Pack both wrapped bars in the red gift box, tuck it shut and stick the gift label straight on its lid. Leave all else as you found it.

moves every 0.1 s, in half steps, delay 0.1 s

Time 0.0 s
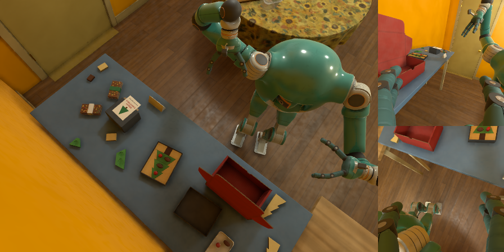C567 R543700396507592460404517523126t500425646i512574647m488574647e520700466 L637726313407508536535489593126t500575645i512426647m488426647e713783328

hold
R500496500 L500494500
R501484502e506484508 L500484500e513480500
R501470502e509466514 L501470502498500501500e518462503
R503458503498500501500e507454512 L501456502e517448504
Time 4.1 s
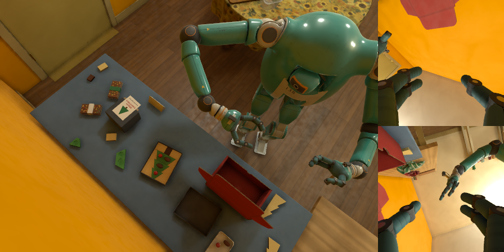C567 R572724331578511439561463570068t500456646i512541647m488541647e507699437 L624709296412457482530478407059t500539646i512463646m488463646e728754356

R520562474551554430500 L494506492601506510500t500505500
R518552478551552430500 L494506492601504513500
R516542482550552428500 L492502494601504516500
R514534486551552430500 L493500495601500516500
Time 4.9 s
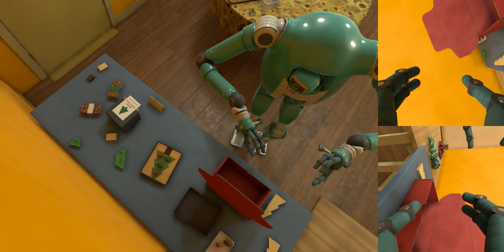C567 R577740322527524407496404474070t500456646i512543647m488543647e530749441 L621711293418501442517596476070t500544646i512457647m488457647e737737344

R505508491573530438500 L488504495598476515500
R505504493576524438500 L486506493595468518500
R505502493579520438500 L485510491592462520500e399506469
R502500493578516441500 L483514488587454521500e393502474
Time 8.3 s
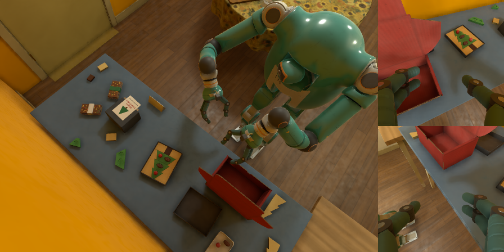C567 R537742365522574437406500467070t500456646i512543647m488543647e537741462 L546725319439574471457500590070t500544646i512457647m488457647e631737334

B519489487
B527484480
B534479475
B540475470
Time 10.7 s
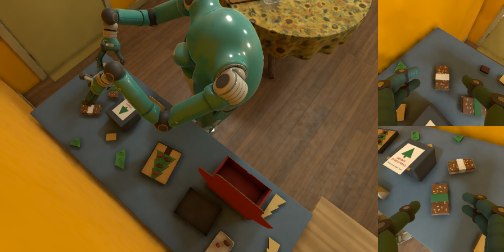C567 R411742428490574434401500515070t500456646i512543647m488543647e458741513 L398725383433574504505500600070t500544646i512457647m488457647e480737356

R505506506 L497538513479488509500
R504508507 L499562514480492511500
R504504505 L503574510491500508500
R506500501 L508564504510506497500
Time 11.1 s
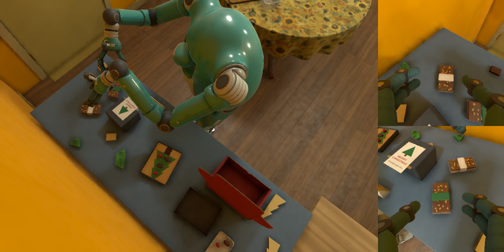C567 R412743429490574434401500515070t500456646i512543647m488543647e459742514 L397735385429570491499512599070t500544646i512457647m488457647e485745357

L509544498524510488500
L506522498520506489500
hold
hold
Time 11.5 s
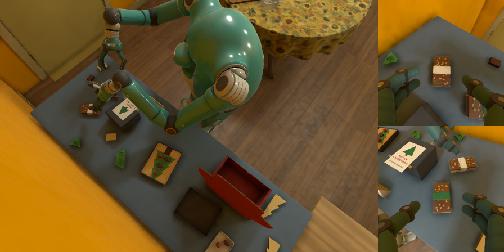C567 R412743429489574434401500515070t500456646i512543647m488543647e459742514 L399743385433574503504500600070t500544646i512457647m488457647e488748357

L502500499
hold
hold
R498512494504500499500 L493512501501500494500e493492495
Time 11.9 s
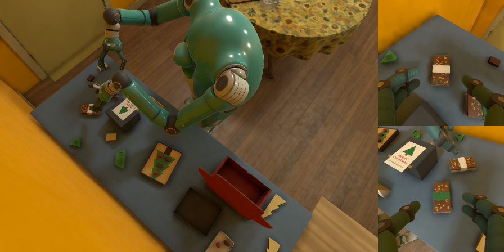C567 R412743429490574434401500515070t500456646i512543647m488543647e459742514 L399743385433574503504500600070t500544646i512457647m488457647e489748357

R499526486509500498500 L483526501500500490500
R496546473517500496500 L470544501499502483500
R494562464523500497500 L463562502499502477500
R492566462523500497500 L460566502501500479500
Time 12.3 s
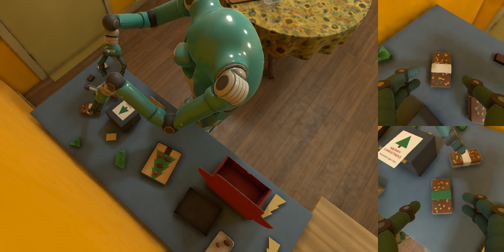C567 R411753424491582443401500515070t500456646i512543647m488543647e456742509 L394752385442582503505500600070t500544646i512457647m488457647e485744358

R494562464519500498500t500504500i500496500m500496500 L463562502499500483500t500496500i500504500m500504500
R495552468512500498500t500505500i500495500m500495500 L468552503500502490500t500495500i500505500m500505500
R497542477 L476540502499500496500t500495500
R498530481t500505500i500495500m500495500 L483530501t500495500i500505500m500505500
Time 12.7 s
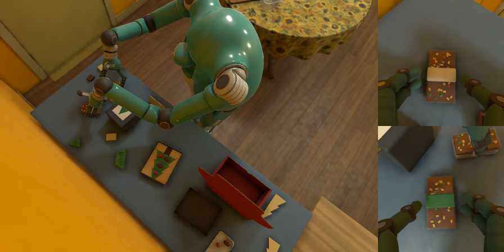C567 R410764417493587451401500515062t500460646i512540647m488540647e455743502 L387764386450587503505500600062t500540646i512461647m488461647e481741361

R500522487t500505500i500495500m500495500 L488520502500500500500t500495500i500505500m500505500
R499512493t500505500i500495500m500495500 L494512499t500495500i500505500m500505500
Rt500505500i500495500m500495500 Lt500495500i500505500m500505500
Rt500505500i500495500m500495500 Lt500495500i500505500m500505500
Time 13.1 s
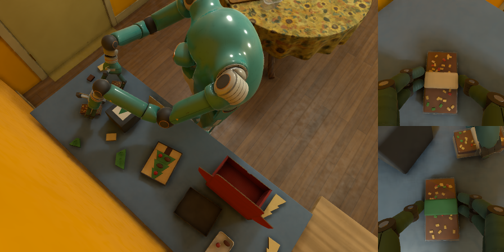C567 R410767416492587451401499515053t500465646i512535647m488536646e455743501 L385766386450587502505500600053t500535646i512466647m488464647e481740362

Rt500501500i500499500 L498504501t500500499i500501500m500505500
Rm500495500 Lt500501500
Lm500505500
hold
Rt500502499m500499500 Lm500501500
Rt500506499i500496499m500497500 Lt500496499i500503499m500502499
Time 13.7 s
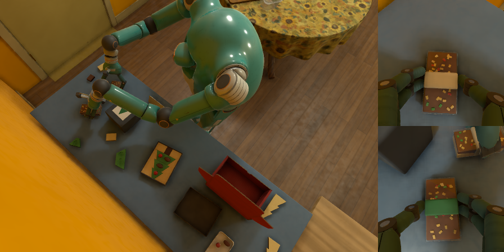C567 R410767416491587451401499515052t500465646i512535647m488536646e455744501 L385766386450587502505501600053t500536646i512466647m488466647e481740362

Rt500509498i500493499m500494500 Lt500493499i500506499m500505499
Rt500510498i500492498m500492499 Lt500490498i500508499m500508499
R501500502 L501500502
R503494500i500491498 L501492502i500508499
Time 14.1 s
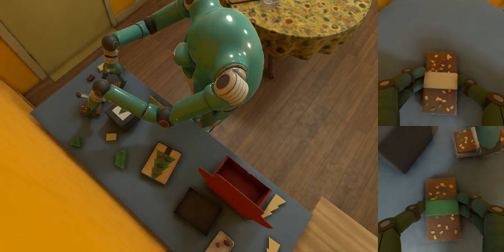C567 R410767416491587451401499515050t500468645i512534647m488536646e455744501 L385766386450587502505501600050t500534645i512467647m488466646e481740362

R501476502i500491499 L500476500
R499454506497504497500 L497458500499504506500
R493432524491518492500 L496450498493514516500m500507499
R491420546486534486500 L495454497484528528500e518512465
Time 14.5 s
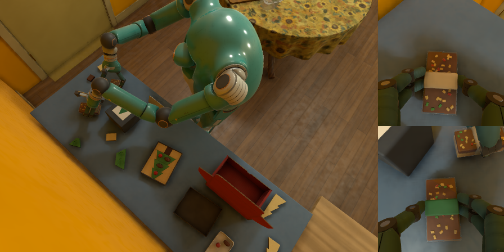C567 R410760417492586450402501518049t500468645i512534647m488535646e453741502 L385760386448585503508501600050t500534645i512467647m488467646e480740361

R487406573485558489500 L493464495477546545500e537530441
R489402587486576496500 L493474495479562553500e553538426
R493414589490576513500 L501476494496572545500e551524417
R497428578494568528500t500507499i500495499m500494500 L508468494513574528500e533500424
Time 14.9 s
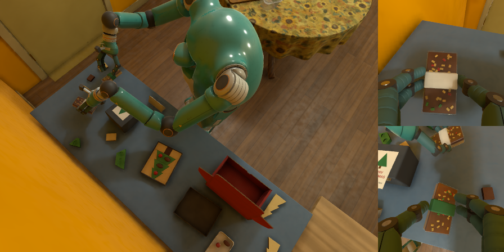C567 R407740433472581448420510559036t500475644i512527646m488529645e456740512 L383753385426566516540523589049t500534645i512467647m488467646e489745346

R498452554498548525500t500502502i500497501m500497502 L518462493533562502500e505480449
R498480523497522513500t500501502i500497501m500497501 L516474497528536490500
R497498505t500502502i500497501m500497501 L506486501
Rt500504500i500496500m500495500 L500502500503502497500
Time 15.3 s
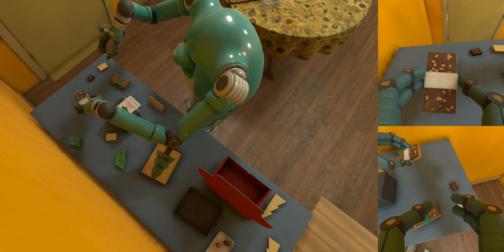C567 R406731442447573458439501579030t500478645i512524646m488526647e458740516 L386746386436557552569511572049t500534645i512467647m488467646e490742339

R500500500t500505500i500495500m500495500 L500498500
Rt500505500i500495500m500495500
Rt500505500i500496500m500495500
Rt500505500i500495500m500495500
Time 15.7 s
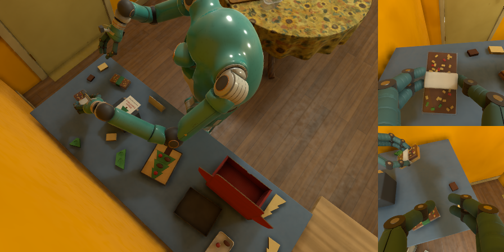C567 R406731442447573458439501579019t500483646i512518646m488520647e458740516 L386746385437557553569510572049t500534645i512467647m488467646e490742339

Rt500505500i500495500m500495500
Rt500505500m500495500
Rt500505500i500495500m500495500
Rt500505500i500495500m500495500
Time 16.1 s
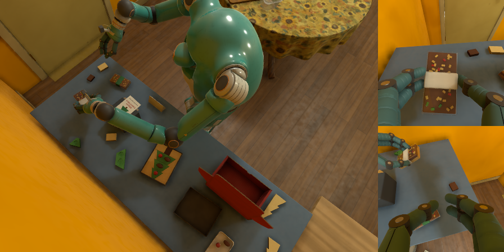C567 R406731442447573458438501579008t500489646i512514646m488515647e458740516 L386746385437557552569510572049t500534645i512467647m488467646e490742339

Rt500505500i500495500m500495500
R502504499500498503500t500491500i500505500m500504500
R502516493500494513500t500481500i500515500m500514500
R504532486500484526500t500478500i500522500m500522500
